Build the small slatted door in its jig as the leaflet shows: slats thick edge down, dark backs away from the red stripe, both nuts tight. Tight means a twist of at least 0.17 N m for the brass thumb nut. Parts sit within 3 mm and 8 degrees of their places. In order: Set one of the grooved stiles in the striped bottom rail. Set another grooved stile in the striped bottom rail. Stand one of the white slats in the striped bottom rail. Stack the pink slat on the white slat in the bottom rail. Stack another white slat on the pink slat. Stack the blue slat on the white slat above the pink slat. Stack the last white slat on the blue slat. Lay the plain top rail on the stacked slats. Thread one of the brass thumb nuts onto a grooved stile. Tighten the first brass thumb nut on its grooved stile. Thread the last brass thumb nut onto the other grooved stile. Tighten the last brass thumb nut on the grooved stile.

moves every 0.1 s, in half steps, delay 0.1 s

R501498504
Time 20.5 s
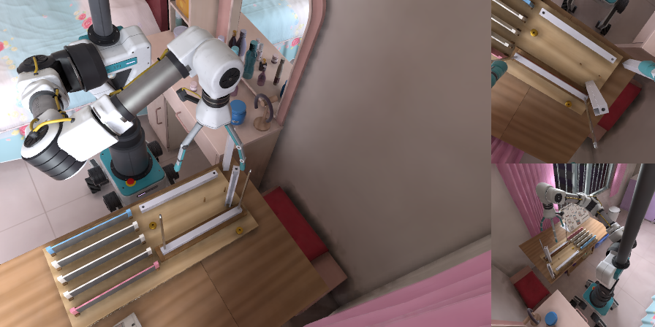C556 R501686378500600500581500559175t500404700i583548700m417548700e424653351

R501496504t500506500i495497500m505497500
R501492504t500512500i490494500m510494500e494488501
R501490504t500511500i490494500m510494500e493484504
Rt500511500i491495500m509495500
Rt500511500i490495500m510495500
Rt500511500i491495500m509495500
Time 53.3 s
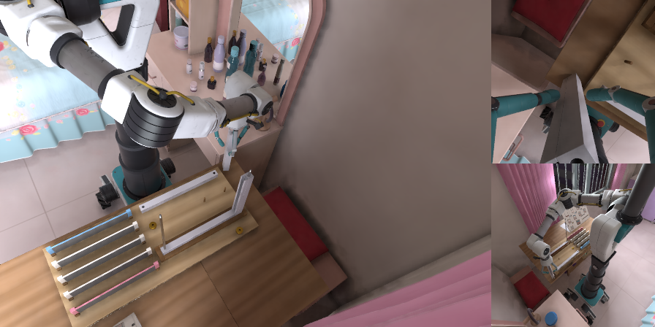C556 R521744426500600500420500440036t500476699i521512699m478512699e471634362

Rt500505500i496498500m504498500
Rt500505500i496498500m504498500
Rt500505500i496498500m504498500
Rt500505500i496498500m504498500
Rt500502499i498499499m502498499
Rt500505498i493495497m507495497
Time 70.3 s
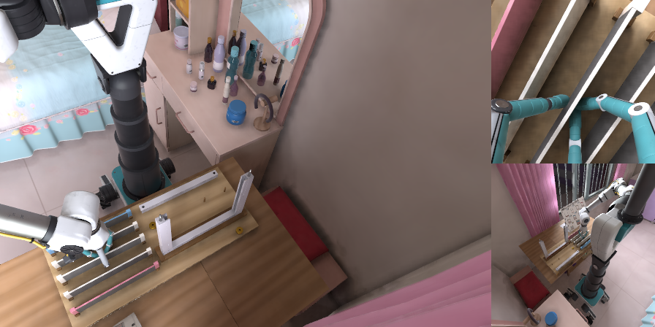C556 R429768330501600491444508583005t500489699i505506698m495506698e362637328

R521422551
R535420570502500502500e513476493
R553416579
R567410576503500504500
R577404568
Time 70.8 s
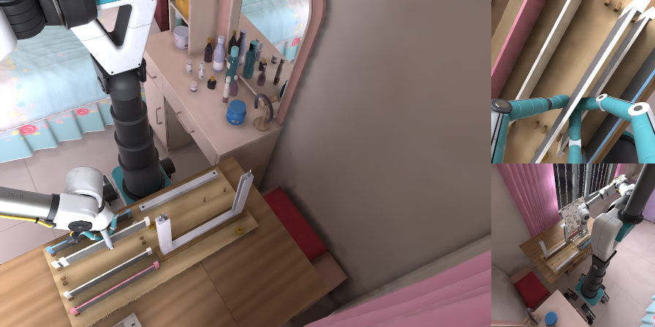C556 R434752340501600492444507583005t500489699i505506698m495506698e361632327

R581398557502500502500e567470480
R586394550502500502500e569464480
R588392543504500501500e574458483
R590394541e579458486
R590394539e579454488
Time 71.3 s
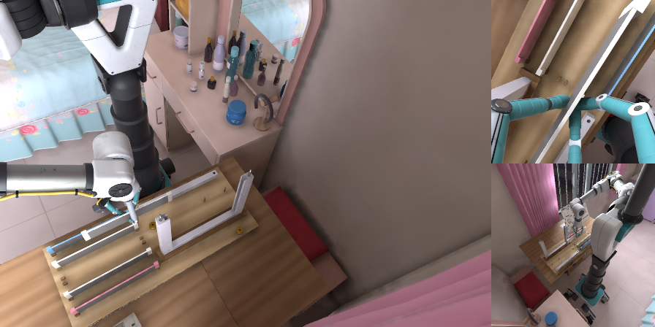C556 R451732352500600493444505583005t500489699i505506698m495506698e377625322

R591394537502500502500
R591392537502500502500
R593392534502500502500
R595396534502500502500
R598398531502500502500
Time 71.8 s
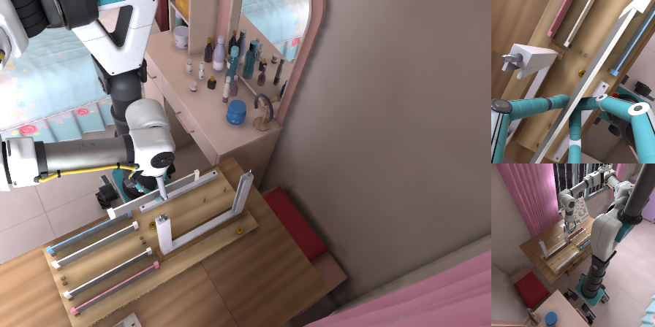C556 R469710359499600495444503583005t500489699i505506698m495506698e395616321

R601410524e584458513
R603424514502500502500e581462516
R600452500
R595482485502500500500
R579514476502500500500
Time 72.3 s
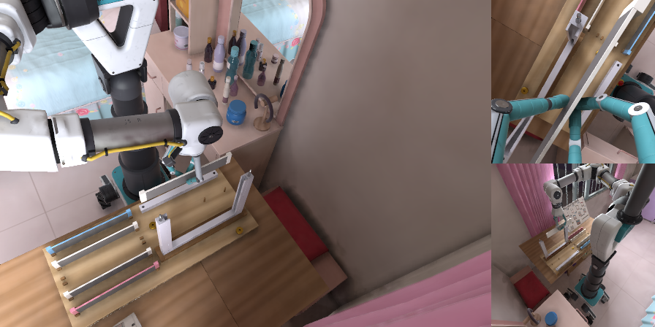C556 R490693362497600497444501583005t500489699i505506698m495506698e415607324

R558540476
R538552484
R519550494
R508538500
hold
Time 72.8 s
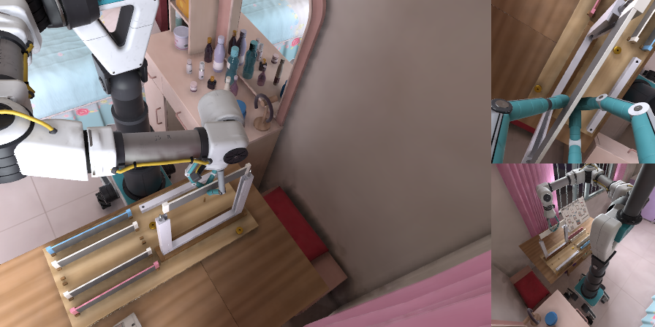C556 R502700358497600498444500583005t500489699i505506698m495506698e423612326

R500508502
hold
hold
hold
R499502504499500494500
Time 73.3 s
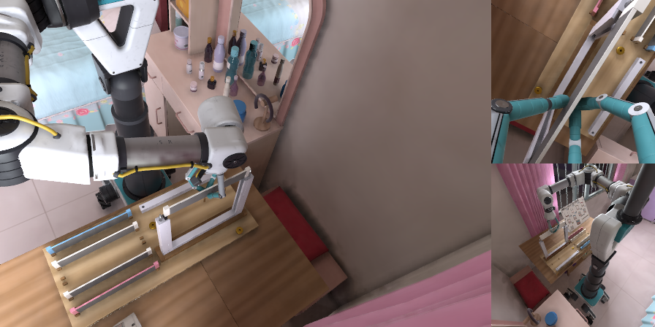C556 R502703358498600498444500583005t500489699i505506698m495506698e424614326

R499504506498500490500
R499506506498500490500
R501506504
R501508504
R500510502
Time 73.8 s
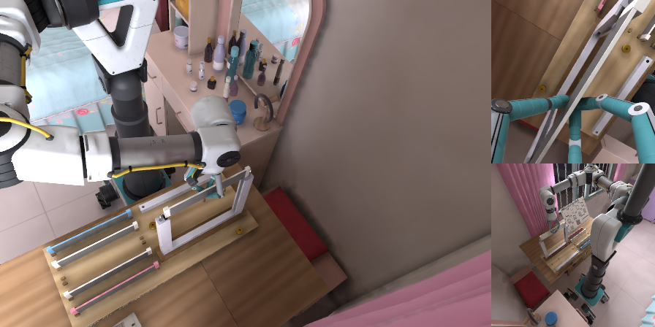C556 R502704358502600497444504583005t500489699i505506698m495506698e421615325

R498508502
R496506501
R496506501
R498508502498500502500
R501514504497500505500
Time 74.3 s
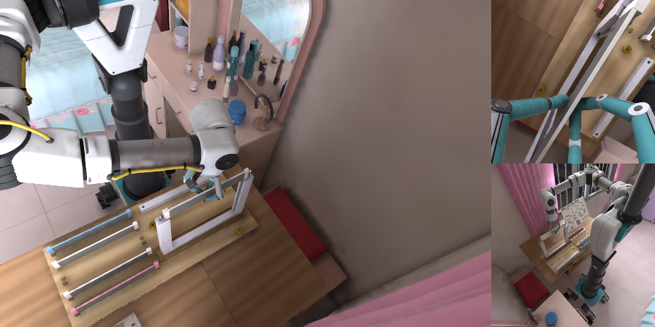C556 R502706358502600497444504583005t500489699i505506698m495506698e421616325

R503516505
R503514505
R501506504498500502500
hold
hold
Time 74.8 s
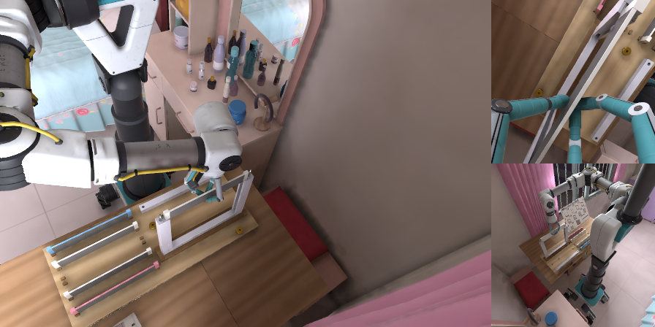C556 R502709358500600496444504583005t500489699i505506698m495506698e423617325

R500498502
hold
R500504502
R501512504
R501528504
R501542504
R501562504
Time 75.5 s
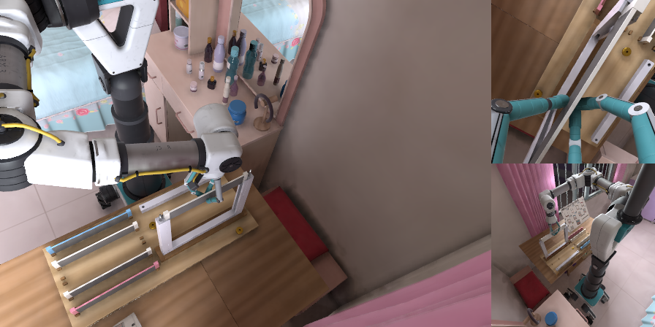C556 R502711358500600496444503583005t500489699i505506698m495506698e424618326

R501580504
R499598504e509548504
R499606504e509554506
R500608502
R499610504
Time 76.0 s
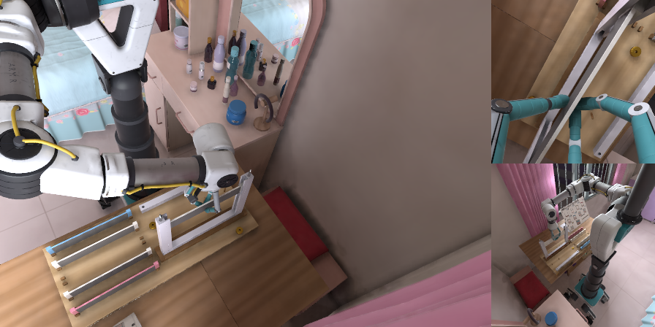C556 R502728358500600496444503583005t500489699i505506698m495506698e426627327

R500610502
R500610502
R501604504
R498592502
R501572504
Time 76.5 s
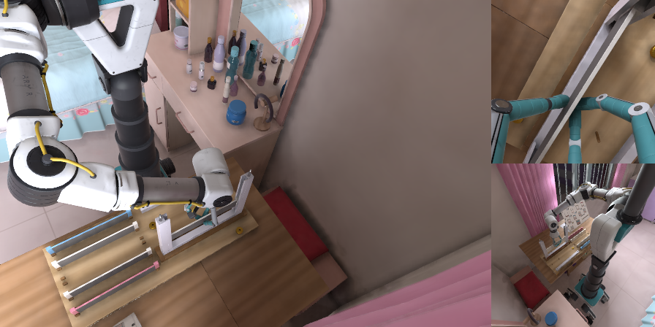C556 R502751358499600496444503583005t500489699i505506698m495506698e429640330

R498548502
R501528504t500506498i496496498m504496498
R498512502t500501500i500500501m500500501
Rt500499500i501500500m499500500
Rt500498500i501500500m499500500
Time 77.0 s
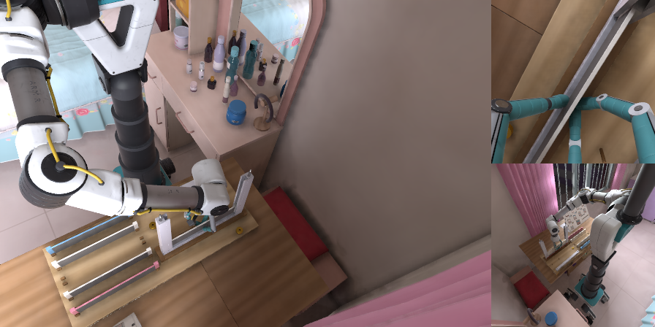C556 R502762358500600496444503583007t500488699i506507698m494507699e430647332

Ri502501499m498501499
Rt500498500i503501500m497501500
Rt500497500i503502500m497501500
Rt500498499i503501500m496501500
Rt500499500i504500501m496501501
